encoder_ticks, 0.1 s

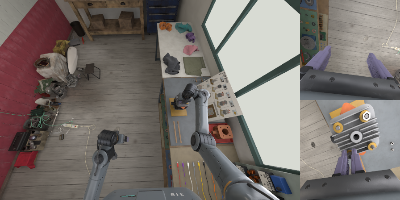R joints 27 3 15 65 -72 -95 -112, 535 -273 225, 0 0 -100, -18 -98 0, 12. L joints -29 7 -11 135 1 -105 12, 251 200 288, 0 0 -100, 0 100 0, 94. Torso joints 778. Base. Head -2 66. Camera 219 -2 1008, 40 -1 -92, -3 -100 0
2351,2077,2221,2787,1225,972,771,12,1718,2126,1918,3585,2065,849,2183,94,778,0,0,2048,2031,2802

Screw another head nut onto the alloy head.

2337,2070,2220,2808,1286,968,847,0,1718,2126,1919,3586,2065,849,2182,94,778,0,0,2048,2031,2802
